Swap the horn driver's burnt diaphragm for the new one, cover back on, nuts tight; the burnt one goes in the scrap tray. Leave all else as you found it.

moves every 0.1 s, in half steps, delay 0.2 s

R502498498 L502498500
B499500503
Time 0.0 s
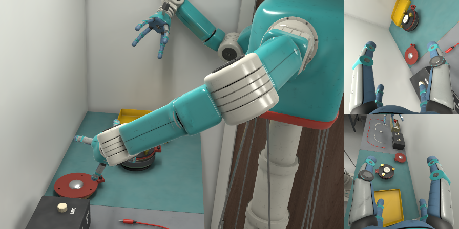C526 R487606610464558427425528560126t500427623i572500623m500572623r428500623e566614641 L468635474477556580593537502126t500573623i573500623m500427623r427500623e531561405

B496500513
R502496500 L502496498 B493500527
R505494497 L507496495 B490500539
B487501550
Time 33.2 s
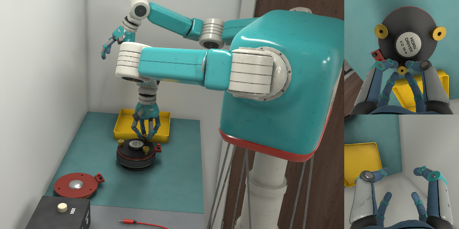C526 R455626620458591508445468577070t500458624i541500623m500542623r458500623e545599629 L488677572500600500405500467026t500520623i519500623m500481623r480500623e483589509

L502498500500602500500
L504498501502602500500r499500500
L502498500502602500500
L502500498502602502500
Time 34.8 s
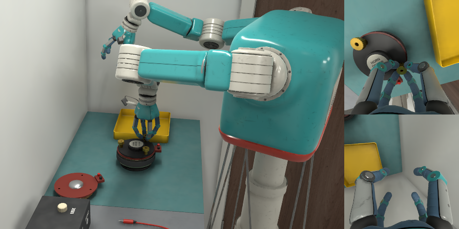C526 R455626620458591508445468577070t500458624i541500623m500542623r458500623e545599629 L488677572500600500459500591018t500516623i516500623m500485624r484500623e483590508

L502496498498398500500t500492496i491500496m500511495r510500495
L500496498500398500500t500491496r511500495
L500496498500398500500t500492496r510500495
L500496498500398500500
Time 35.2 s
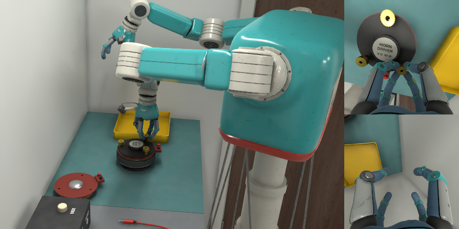C526 R455626620458591508445468577070t500458624i541500623m500542623r458500623e545599629 L488677572500600500411500546016t500515623i515500622m500486623r485500623e483589509

L502496498500396500500
L502496498500396500500t500491496i489500495m500513494r512500495
L500496498498396500500
L502496498498398498500
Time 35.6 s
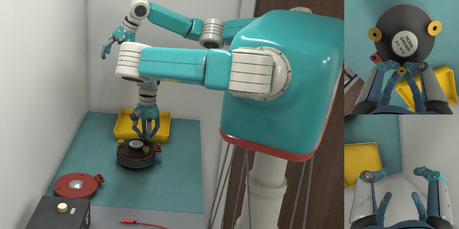C526 R455626620458591508445468577070t500458624i541500623m500542623r458500623e545599629 L488677572500600500408500461017t500515623i515500623m500485623r485500623e483589509

L502496498500422500500t500496498i495500497m500507497r506500497
L503498497500464500500t500501500i500500499m500501500r500500499
L503496497500514500500t500502500i502500500m500499500r498500500
L502494498500564500500t500503500i503500500m500497500r497500500
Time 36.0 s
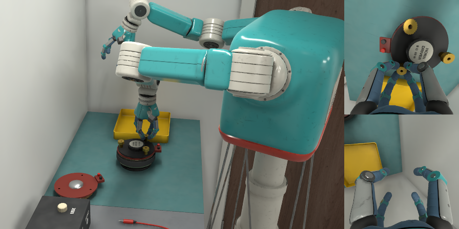C526 R455626620458591508445468577070t500458624i541500623m500542623r458500623e545599629 L488677572500600500449500414017t500515623i515500623m500485624r485500623e483589509

L500494498500594500500t500504499i504500500m500496499r497500499
L502494498502602500500t500504500i505500500m500494499r496500499
L502494498502604500500i503500501m500495500r497500500
L502496500500602500500m500497500
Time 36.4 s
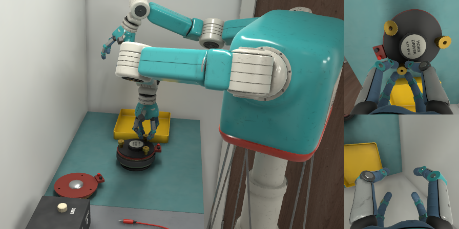C526 R455626620458591508445468577070t500458624i541500623m500542623r458500623e545599629 L488677572500600500414500449024t500519623i519500622m500482623r481500623e483589509

L500498500500600500500i501500501
L502498500502602500500
L502498498502602500500
L502498498502602502500
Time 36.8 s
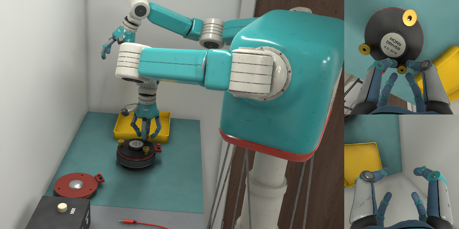C526 R455626620458591508445468577070t500458624i541500623m500542623r458500623e545599629 L488676572500600500403500524030t500521623i521500623m500478623r479500623e483589508

L502500500502604502500
L502500500500602500500
L502500498500578500500t500495500i494500500m500505500r505500500
L500498498500538500500
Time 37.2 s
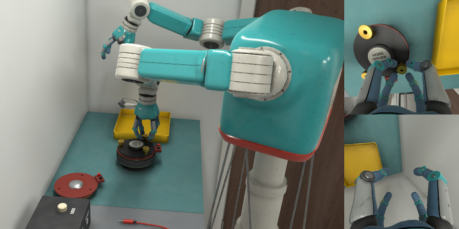C526 R455626620458591508445468577070t500458624i541500623m500542623r458500623e545599629 L488677572500600500448500586030t500521623i521500623m500478623r479500623e483589508

L500498498t500495500m500505500r505500500
Lt500494500i494500500m500506500r505500500
Lt500500499m500506500r505500500
Lt500500499i499500499r500500499
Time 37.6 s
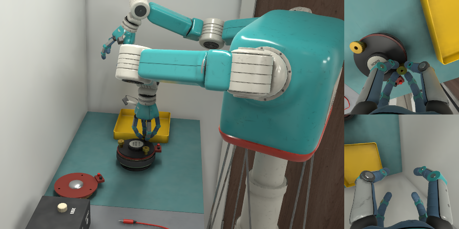C526 R455626620458591508445468577070t500458624i541500623m500542623r458500623e545599629 L488677572500600500473500596021t500517624i517500624m500483623r483500623e483590508

Lt500495497i493500496m500505497r505500497
L502498498500476500500t500490496i488500493m500509494r511500494
L502498500500434500500t500486494i483500491m500514491r516500492
L502496500500406500500
L502496498500400500500m500514493
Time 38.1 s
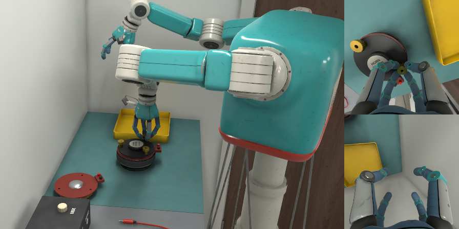C526 R455626620458591508445468577070t500458624i541500623m500542623r458500623e545599629 L488677572500600500466500594018t500517623i515500623m500485623r484500623e483590508

L502496498500398500500t500489495
L502496498500398500500e501492506
L502496498498398500500
L502496498498398500500
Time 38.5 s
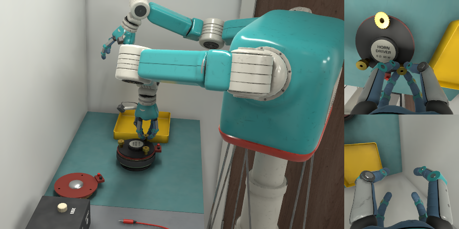C526 R455626620458591508445468577070t500458624i541500623m500542623r458500623e545599629 L488677572500600500411500546017t500515623i515500623m500485623r485500623e483590508

L502496498500398500500
L502496498500396500500
L500496498500396500500
L502496498498398500500
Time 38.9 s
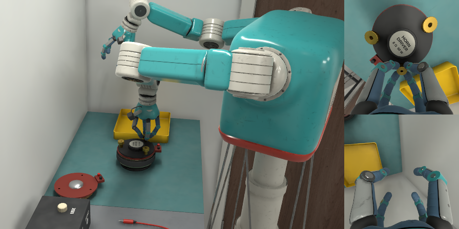C526 R455626620458591508445468577070t500458624i541500623m500542623r458500623e545599629 L488677572500600500402500480017t500515623i515500623m500485623r485500623e483589509

L502496498500422500500t500494498i492500497m500508497r508500497
L500496498500464500500t500501500i499500500m500501500r501500500
L500496498500518500500t500502500i501500500m500499500r499500500
L502496498500572500500t500503499i502500499m500498499r497500499
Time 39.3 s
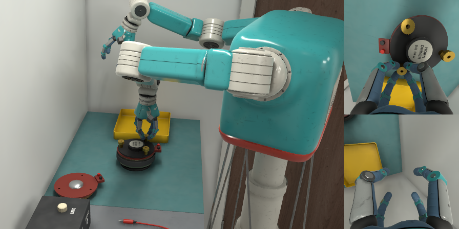C526 R455626620458591508445468577070t500458624i541500623m500542623r458500623e545599629 L488677572500600500447500415017t500515623i515500623m500485623r485500623e483588509

L502496498500606500500t500503499i503500499m500497499r496500499
L500496498500616500500t500504500i505500500m500495500r495500500
L500496498502616500500i505500500
L502498498502618500500r498500500
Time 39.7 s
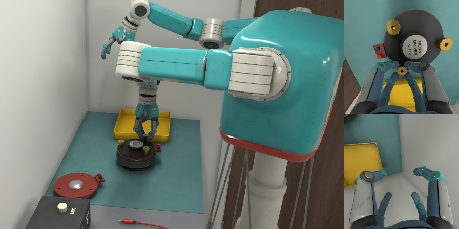C526 R455626620458591508445468577070t500458624i541500623m500542623r458500623e545599629 L488677572500600500422500437021t500518623i516500623m500483623r482500623e483589509

L502500500500592500500t500495500i495500500m500505500r504500500
L502500500500542500500i495500500
L502498500500510500500
L502496498t500495500i495500500m500506500r505500500
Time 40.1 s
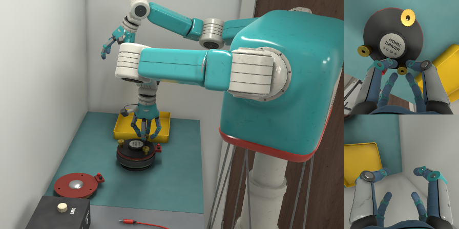C526 R455626620458591508445468577070t500458624i541500623m500542623r458500623e545599629 L488677572500600500403500524028t500520623i521500623m500479623r479500623e483589508

Lt500500499i495500500m500501500r505500500
Li495500500r505500500
Lt500495498i496500498m500506497r504500498
L502498498500474500500t500491497i490500495m500512495r509500495
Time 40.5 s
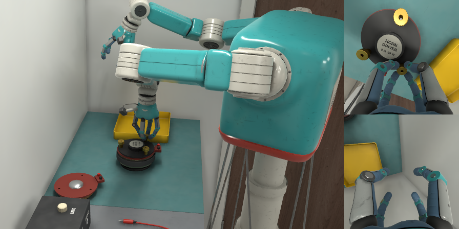C526 R455626620458591508445468577070t500458624i541500623m500542623r458500623e545599629 L488677572500600500404500528019t500516624i516500624m500484624r483500624e483589508

L502498498500426500500t500487495i485500491m500517492r515500492
L502498498500394500500m500516492r515500492
L502496498500384500500
L502494498500382500500
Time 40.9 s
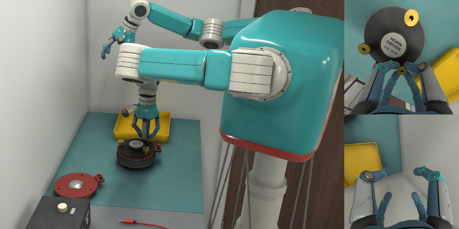C526 R455626620458591508445468577070t500458624i541500623m500542623r458500623e545599629 L488677572500600500400500502017t500515623i514500623m500485623r484500623e483589508

L502492498498384500500
L500492500498410500500
L500494500500456500500
hold
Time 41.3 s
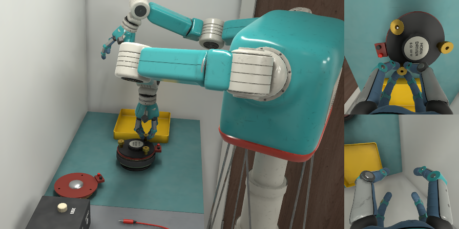C526 R455626620458591508445468577070t500458624i541500623m500542623r458500623e545599629 L488677572500600500435500424016t500515623i514500623m500485623r484500623e483589508

L502496498
hold
hold
L502482498
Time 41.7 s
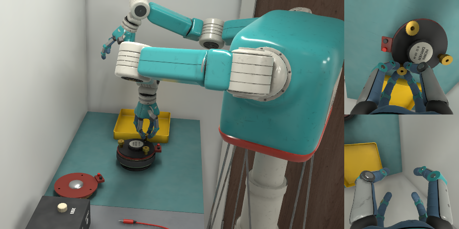C526 R455626620458591508445468577070t500458624i541500623m500542623r458500623e545599629 L488676572500600500451500413016t500515623i514500623m500485623r484500623e483589508

L503468495500504500500
L515464470500524500500t500490495i487500493m500514492r513500493e482460480
L529470443500546500500e473458463
L541486417500566500500
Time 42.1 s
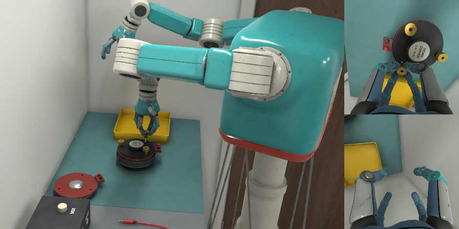C526 R455626620458591508445468577070t500458624i541500623m500542623r458500623e545599629 L488673571500600500450500413016t500515623i514500623m500485623r484500623e482586507

L546506404500578500500
L546530402500584500500
L546550410500584500500m500513493
L535568432500576500500
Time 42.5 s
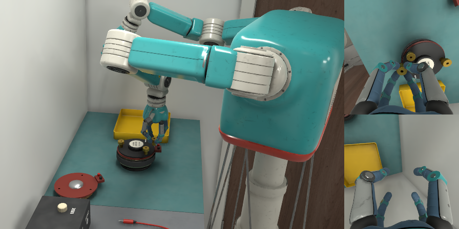C526 R455626620458591508445468577070t500458624i541500623m500542623r458500623e545599629 L496671555500600500416500445016t500515623i514500623m500485623r484500623e475579497

L524576456500566500500e505542503
L513568478500544500500e510540512
L506552493500518500500e510536510
L503532497
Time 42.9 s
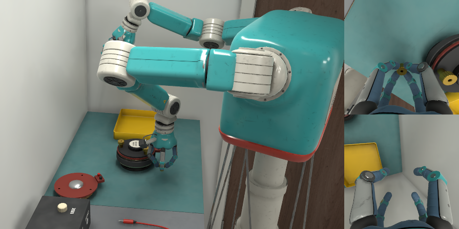C526 R455626620458591508445468577070t500458624i541500623m500542623r458500623e545599629 L504687539500600500400500505016t500515623i514500623m500485623r484500623e474585493

L502512498500500500500t500493496i490500495m500510495r510500495
L500502500t500498499i497500499m500504499r503500499
Lt500501500i501500500m500499500r499500500
Lt500502500i502500500m500498500r498500500
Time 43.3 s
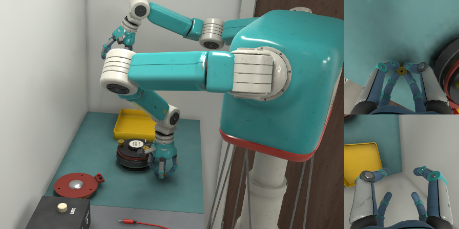C526 R455626620458591508445468577070t500458624i541500623m500542623r458500623e545599629 L504694538500600500400500510017t500515623i514500623m500485623r484500623e475591494

Lt500503500i503500500m500497500r497500500
Lt500504500i504500500m500496500r496500500
Lt500507500i507500500m500493500r493500500
Lr495500500
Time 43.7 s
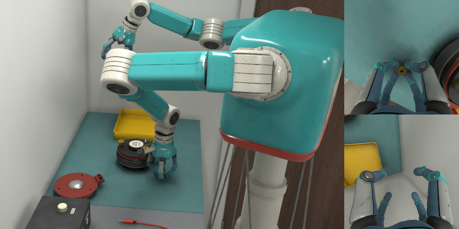C526 R455626620458591508445468577070t500458624i541500623m500542623r458500623e545599629 L504694538500600500400500510022t500518623i517500623m500482623r482500623e475591494

Lm500496500
L502496498500502500500t500502500i503500500m500497500r498500500
L502490498500514500500i502500500
L502480500500532500500
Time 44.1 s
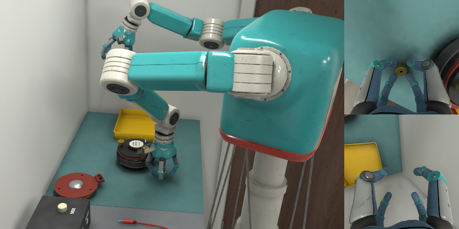C526 R455626620458591508445468577070t500458624i541500623m500542623r458500623e545599629 L504694538500600500400500510034t500524623i523500623m500477623r477500623e475591494

L502470500500552500500
L500462498502568502500e499452514
L496454499502584500500
L493448503500594500500
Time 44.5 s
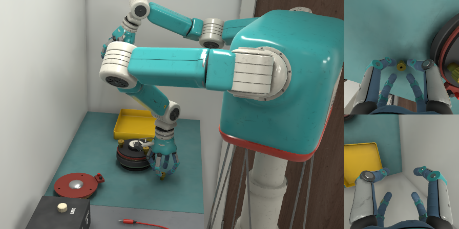C526 R455626620458591508445468577070t500458624i541500623m500542623r458500623e545599629 L504689538500600500408500539036t500525623i524500623m500475623r476500623e475587495

L488448508500598500500
L483450511500602500500
L477456513500600500500e505454505
L472460516500600500500
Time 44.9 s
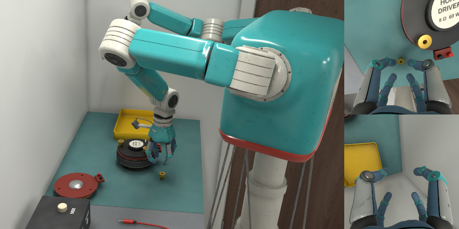C526 R455626620458591508445468577070t500458624i541500623m500542623r458500623e545599629 L502680539500600500448500585036t500525623i525500623m500475623r476500623e475574497

L467464519502602500500
L465468521502602500500
L460472522500600502500
L459476526500600502500
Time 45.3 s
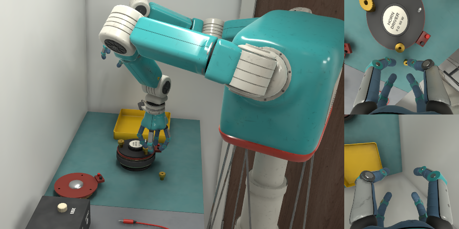C526 R455626620458591508445468577070t500458624i541500623m500542623r458500623e545599629 L494670544500600500531500595036t500525623i525500623m500475623r476500623e476566497

L459482526500602500500
L459484526502602500500
L458488525502602500500
L458490525500600500500e500516502
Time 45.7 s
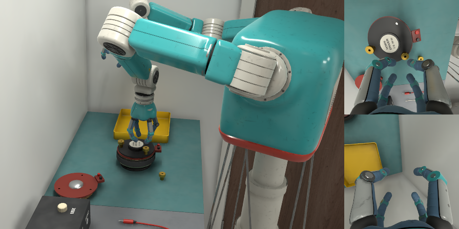C526 R455626620458591508445468577070t500458624i541500623m500542623r458500623e545599629 L485666550500600500588500547036t500525623i525500623m500475623r476500623e475566495

L458494525500600500500
L457498527502602500500
L460504524502598500500
L463508520502592502500
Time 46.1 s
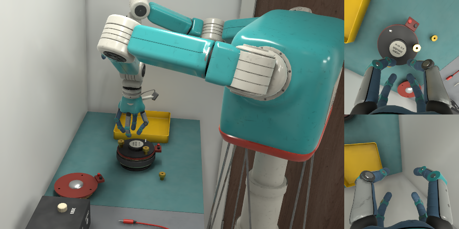C526 R455626620458591508445468577070t500458624i541500623m500542623r458500623e545599629 L475664556500600500596500473036t500525623i525500623m500475623r476500623e474570495

L476514515500576502500
L488518510500560500500
L495512503500538500500
L500506498500522502500
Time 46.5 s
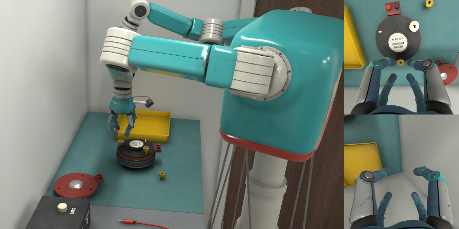C526 R455626620458591508445468577070t500458624i541500623m500542623r458500623e545599629 L468667560500600500562500422036t500525623i525500623m500475623r476500623e475578497

L502502498
L502500498502502500500
hold
hold
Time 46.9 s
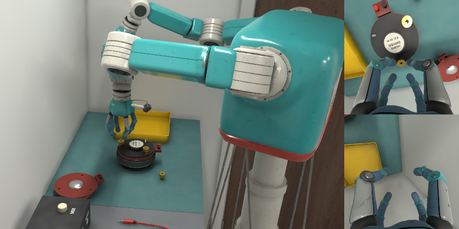C526 R455626620458591508445468577070t500458624i541500623m500542623r458500623e545599629 L468669560500600500550500413036t500525623i525500623m500475623r476500623e476580498

hold
hold
L502506500t500498499i497500499m500503499r502500499
L502516500t500493498i490500497m500509497r509500497
L502522498t500498499i497500499m500503499r503500499
